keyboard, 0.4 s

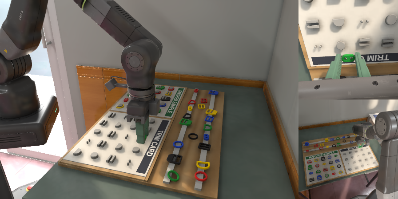R -24 377 557, 0 100 1, 26 -1 96, 27. Camera 439, -1 43 90, 100 2 0

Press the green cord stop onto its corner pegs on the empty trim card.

> a34 f14 s57 e2 x8
